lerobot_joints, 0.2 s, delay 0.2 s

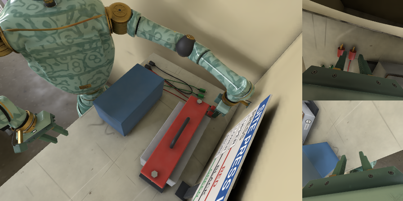R joints 99 47 -91 119 -112 79 -139, 441 -108 130, 11 37 -92, 17 -92 -34, 40. L joints 75 56 -58 46 112 -117 60, 514 572 47, -7 -4 -100, 56 -83 -1, 35. Torso joints 321. Base. Camera 766 121 742, -50 21 -84, 34 94 3
{"right_j1.pos": 98.9, "right_j2.pos": 46.9, "right_j3.pos": -90.9, "right_j4.pos": 119.2, "right_j5.pos": -111.5, "right_j6.pos": 79.3, "right_j7.pos": -138.9, "right_grip.pos": 36, "left_j1.pos": 75.2, "left_j2.pos": 55.8, "left_j3.pos": -57.6, "left_j4.pos": 46.2, "left_j5.pos": 112.3, "left_j6.pos": -117.5, "left_j7.pos": 60.2, "left_grip.pos": 32, "t1.pos": 320.6, "forward.pos": 0.0, "left.pos": 0.0, "turn_left.pos": 0.0}

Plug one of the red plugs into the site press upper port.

{"right_j1.pos": 98.9, "right_j2.pos": 46.9, "right_j3.pos": -90.9, "right_j4.pos": 119.2, "right_j5.pos": -111.5, "right_j6.pos": 79.3, "right_j7.pos": -139.0, "right_grip.pos": 36, "left_j1.pos": 71.4, "left_j2.pos": 55.2, "left_j3.pos": -57.3, "left_j4.pos": 46.0, "left_j5.pos": 109.1, "left_j6.pos": -111.4, "left_j7.pos": 57.7, "left_grip.pos": 32, "t1.pos": 320.5, "forward.pos": 0.0, "left.pos": 0.0, "turn_left.pos": 0.0}
